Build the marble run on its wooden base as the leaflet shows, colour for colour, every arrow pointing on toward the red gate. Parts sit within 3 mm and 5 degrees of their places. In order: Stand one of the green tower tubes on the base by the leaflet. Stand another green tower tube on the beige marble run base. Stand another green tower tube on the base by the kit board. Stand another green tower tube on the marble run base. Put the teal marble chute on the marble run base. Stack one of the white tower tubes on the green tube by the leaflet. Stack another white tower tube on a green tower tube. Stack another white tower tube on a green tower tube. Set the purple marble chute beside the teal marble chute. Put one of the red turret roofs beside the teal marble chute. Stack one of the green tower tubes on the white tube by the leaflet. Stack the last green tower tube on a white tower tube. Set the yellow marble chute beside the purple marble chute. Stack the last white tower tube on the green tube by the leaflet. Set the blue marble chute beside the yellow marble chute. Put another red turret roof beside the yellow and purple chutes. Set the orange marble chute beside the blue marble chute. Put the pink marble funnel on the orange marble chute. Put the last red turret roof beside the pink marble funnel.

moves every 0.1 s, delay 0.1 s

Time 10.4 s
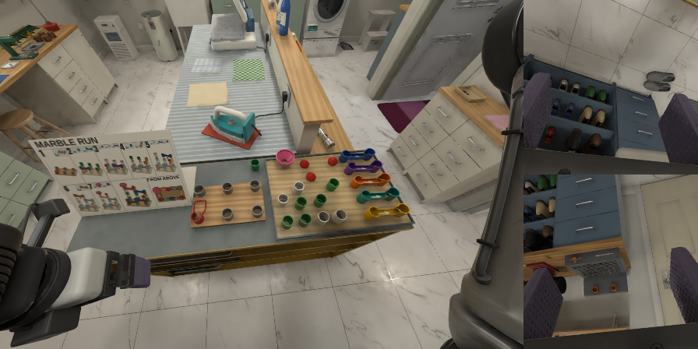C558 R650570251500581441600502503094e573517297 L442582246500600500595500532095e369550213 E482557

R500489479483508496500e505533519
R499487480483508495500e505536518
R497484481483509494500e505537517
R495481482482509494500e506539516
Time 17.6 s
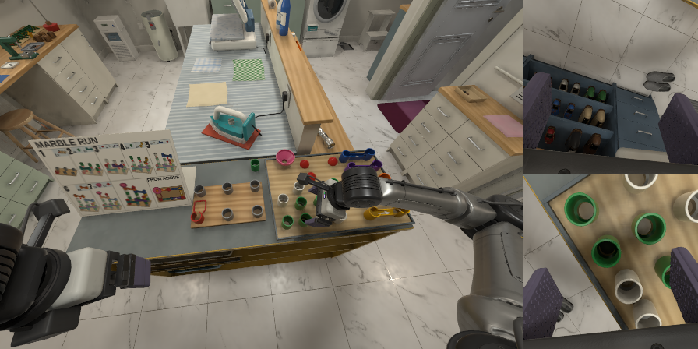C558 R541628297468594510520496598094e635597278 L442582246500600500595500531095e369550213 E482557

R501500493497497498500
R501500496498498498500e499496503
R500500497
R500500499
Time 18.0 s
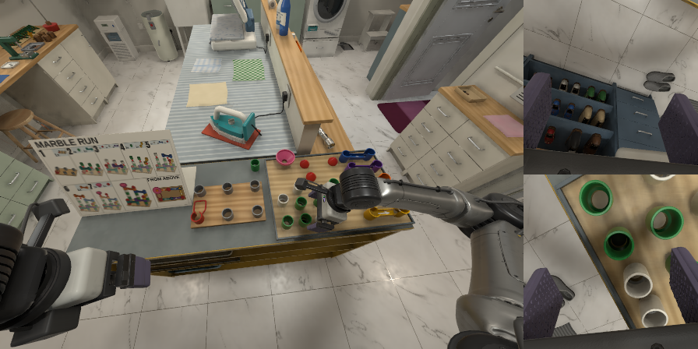C558 R541628294471596505515500599094e634596279 L442582246500600500595500531095e369550213 E482557

hold
hold
R497498500
R494497500
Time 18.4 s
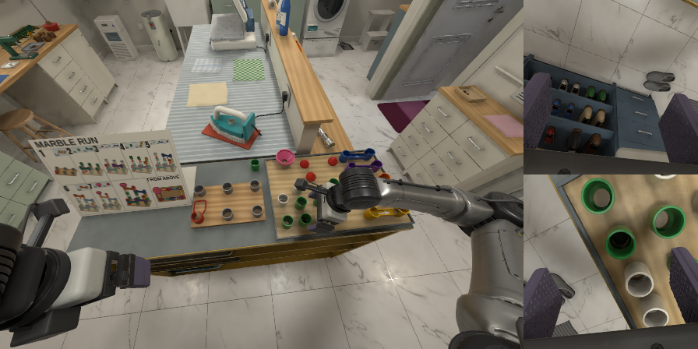C558 R541628294471596505515500599094e634596279 L442582246500600500595500531095e369550213 E482557

R488502499
R484510499
R485516499
R488520499499499500460
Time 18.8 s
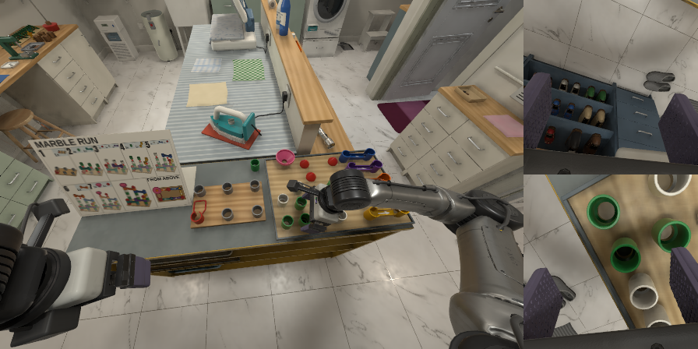C558 R535631294471596505515500599094e628602282 L442582246500600500595500531095e369550213 E482557

R492524499500499500460
R495526499500500501460
R497521499
R499514500500500500462
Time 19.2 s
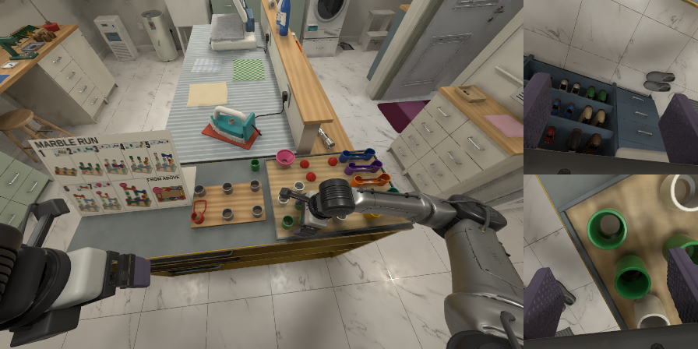C558 R532641293470595504515501599081e626607281 L442582246500600500595500531095e369550213 E482557

R500507501
hold
hold
hold
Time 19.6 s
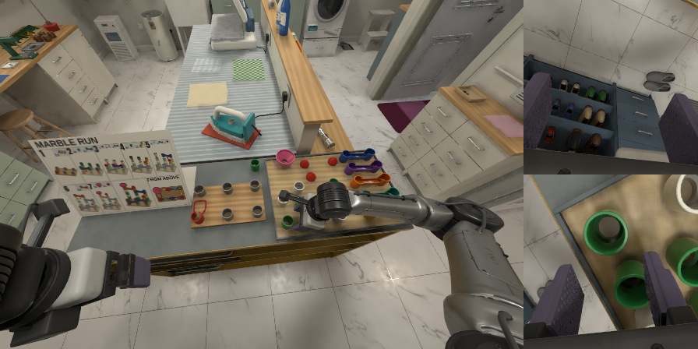C558 R532643293471595504514500599052e626608281 L442582246500600500595500531095e369550213 E482557

hold
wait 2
R492502501
R483505503
R478509503
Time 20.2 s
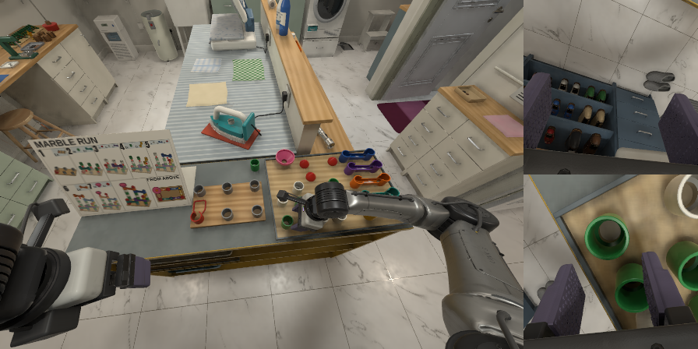C558 R529644294470595504514500599052e623610282 L443582246500600500595500532095e369550213 E482557

R480512503
R487518502
R495523501500500500480
R499521500
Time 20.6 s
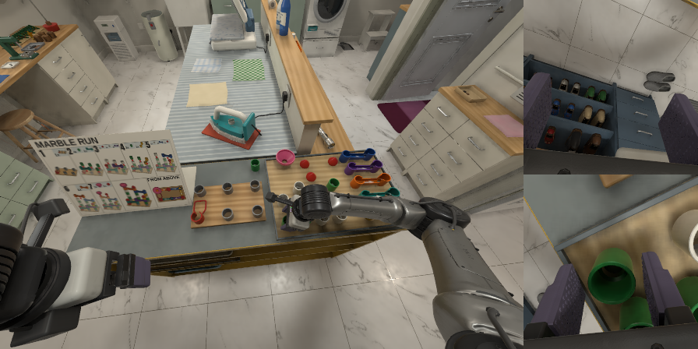C558 R523652295471596504514501599052e617616283 L442582246500600500595500531095e369550213 E482557

R500514499
R500507500
hold
hold
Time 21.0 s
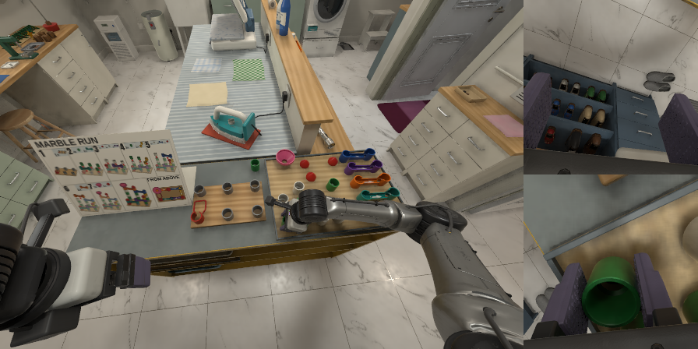C558 R523656295471595504514501599038e617617282 L442582246500600500595500531095e369550213 E482557

R500500500500500500490
R500500500500500500490
R500500500500500500490
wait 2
R499492500
R497484501
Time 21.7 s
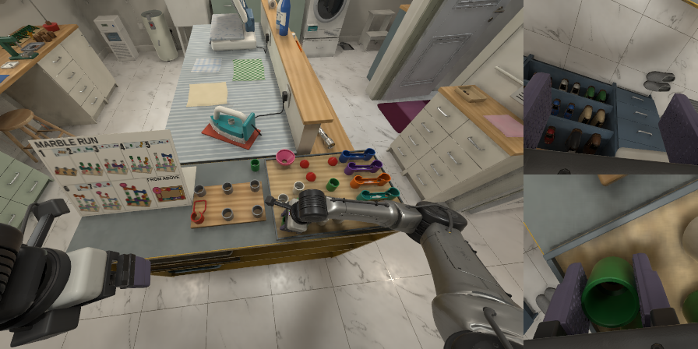C558 R523656295471596504514501599038e617617283 L442582246500600500595500531095e369550213 E482557

R491476503
R483471505
R471475508
R461484511
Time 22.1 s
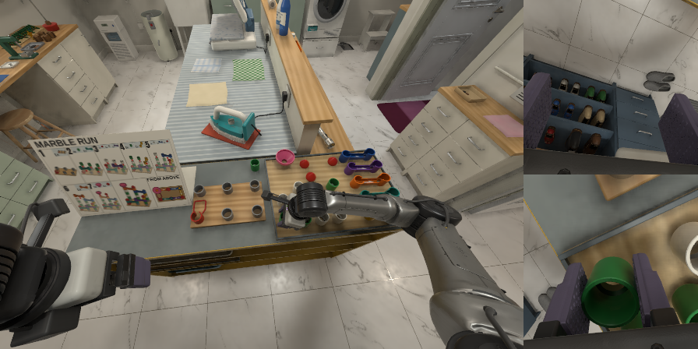C558 R517645296471595504514500599038e608616289 L443582246500600500595500531095e369550213 E482557

R454492513
R450496513
R449497513
R449497514
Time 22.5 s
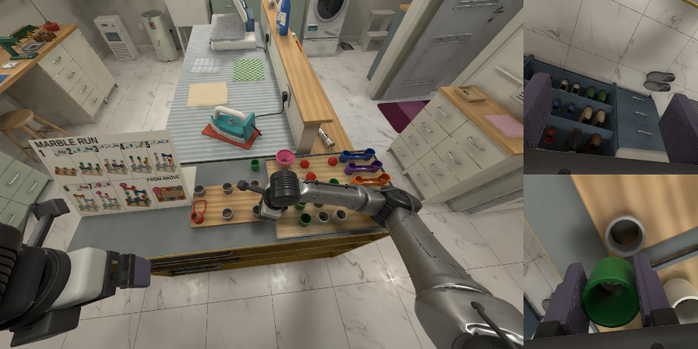C558 R497641301471596503514501599038e586618297 L442582246500600500595500531095e369549213 E482557

R450498514
R450499514
R450498514
R449498514
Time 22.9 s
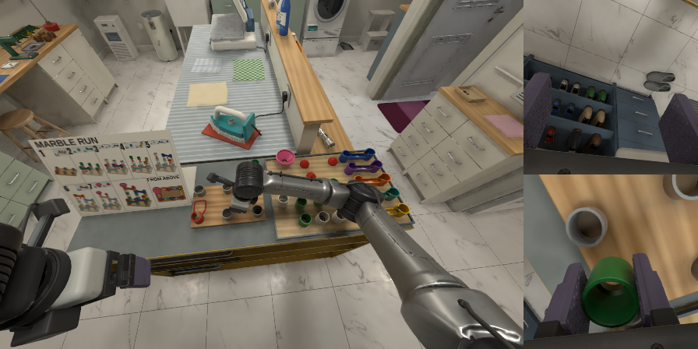C558 R474641307471596503514501599038e564617300 L442582246500600500595500531095e369550213 E482557

R450498514
R451498514
R455498512
R461498511
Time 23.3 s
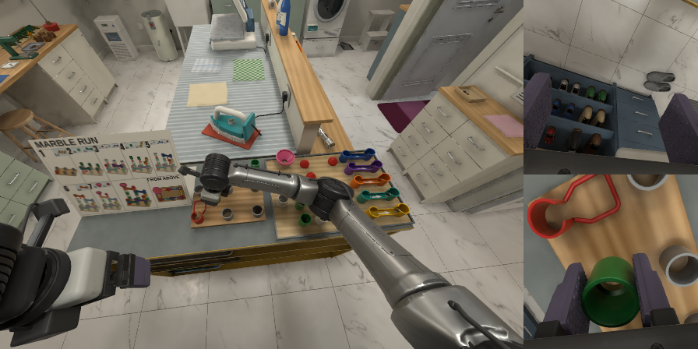C558 R453640313471596503514501599038e543612299 L442582246500600500595500531095e369550213 E482557

R473499508
R484500505
R494500503
hold
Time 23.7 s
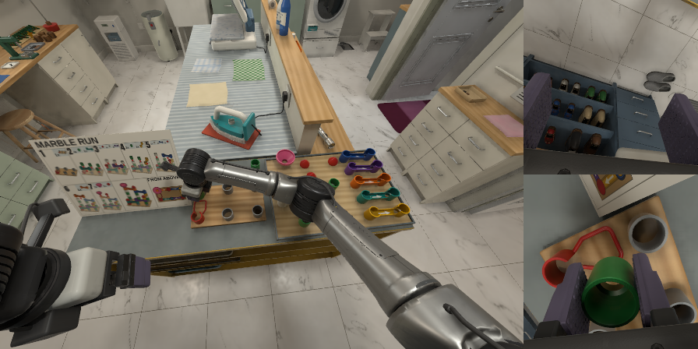C558 R442639316471596504514501599038e534609297 L442582246500600500595500531095e369550213 E482557

hold
hold
hold
R497502507
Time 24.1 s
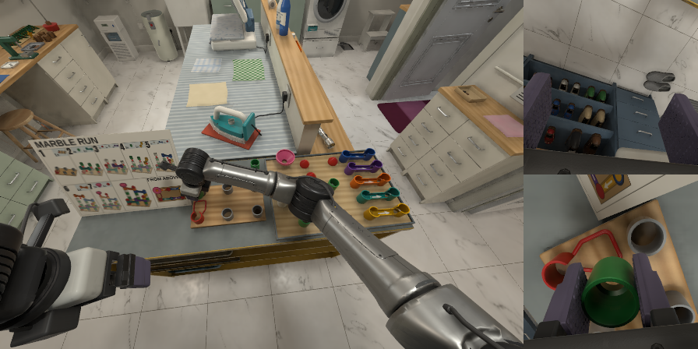C558 R442639316471595504514500599038e535609297 L442582246500600500595500531095e369550213 E482557

R494505515
R491506521
R491507522501501501500
R494509516
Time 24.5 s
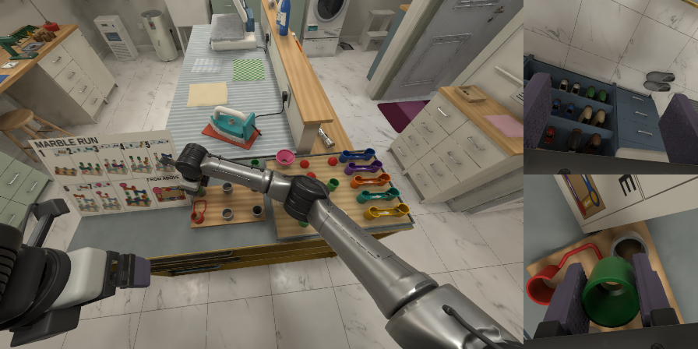C558 R439642324470595504515501599038e530606296 L442582246500600500595500532095e369550213 E482557

R497510508
R499511503
R500510500
R500508500
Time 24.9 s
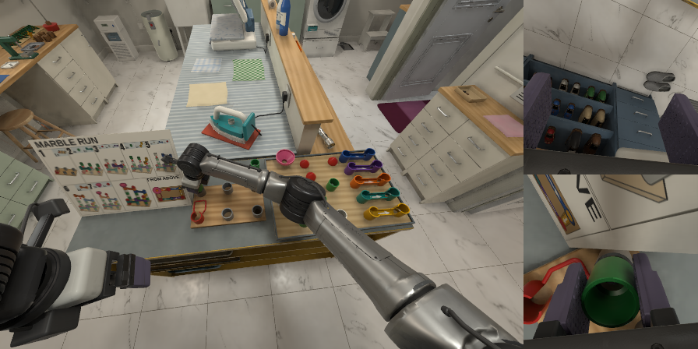C558 R438646326470595505515500599038e528607295 L442582246500600500595500531095e369550213 E482557

R500507500
R500505500
hold
hold
R500500500
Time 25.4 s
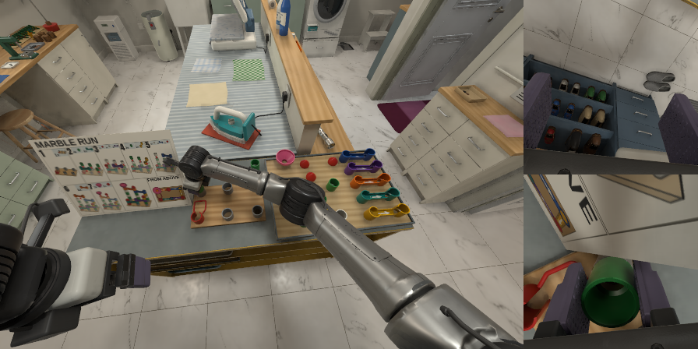C558 R438648326470595505515500599038e528608295 L442582246500600500595500531095e369550213 E482557

hold
hold
hold
R500500500500500500514
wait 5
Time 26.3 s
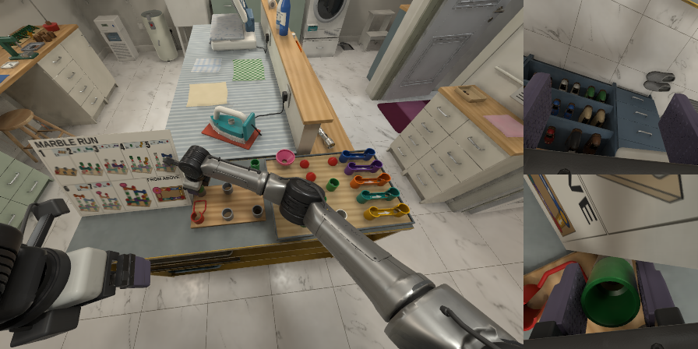C558 R438648326470595505515500599051e528608295 L442582246500600500595500532095e369550213 E482557

hold
hold
R500493499
R500484499
R501471501
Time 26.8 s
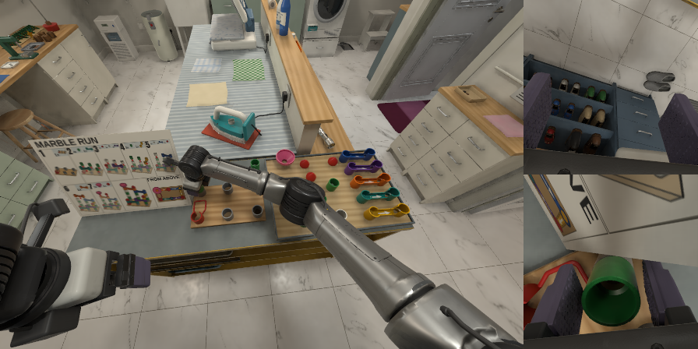C558 R438646326470595505515500599052e528607296 L442582246500600500595500531095e369550213 E482557

R504465504
R513471509500500498500
R525486515499500496500
R536498521499500495500
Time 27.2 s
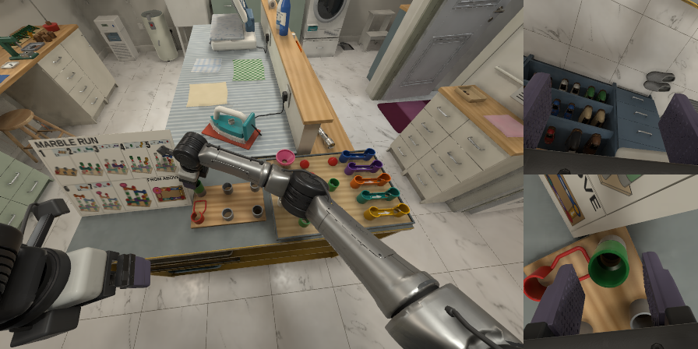C558 R442633329472596505515500599052e532602300 L442582246500600500595500531095e369550213 E482557

R544506525499500493500
R547509526498500492500
R547510527498500492500
R547510527499500492500
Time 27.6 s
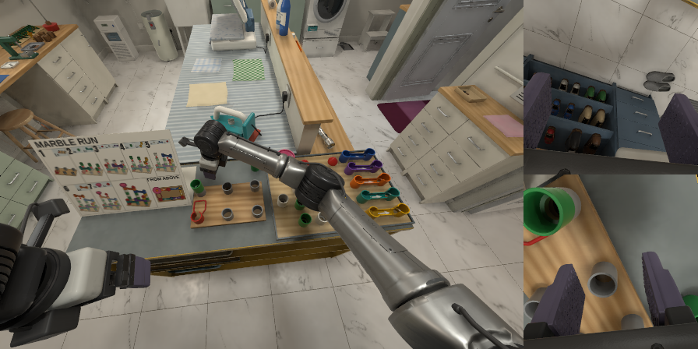C558 R461636340482598503515500599052e544602304 L442582246500600500595500531095e369550213 E482557

R547509527499500491500e524494507
R547509527499500492500e522492508
R546509527499500493500
R542510524499500494500
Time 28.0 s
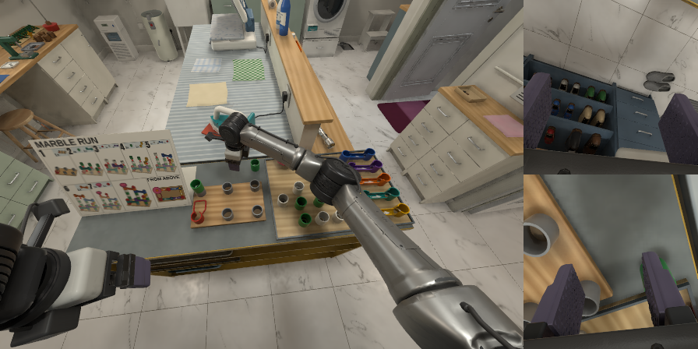C558 R481640352494600501515500599052e554600307 L442582246500600500595500531095e369550213 E482557

R534511519499500495500
R521512512
R510511506500500498500
R503507502500500499500
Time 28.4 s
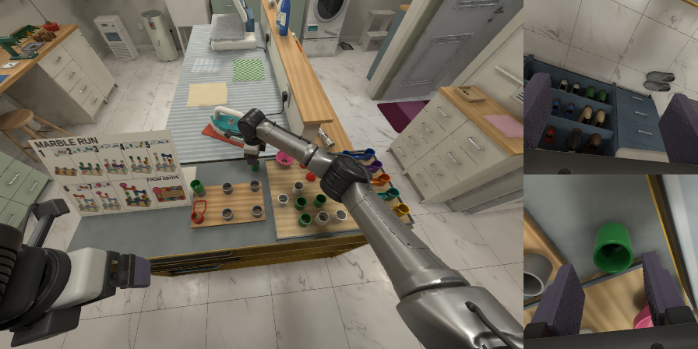C558 R494645359499600500515500599052e557600307 L442582246500600500595500531095e369550213 E482557

hold
R500500500
hold
hold
R499507499
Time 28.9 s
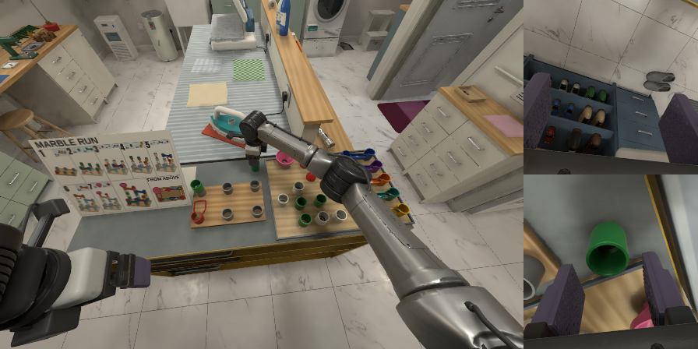C558 R494646359500600500515500599052e557600307 L442582246500600500595500531095e369550213 E482557

R498515498
R498523498
R499526499500500500480
R499521499
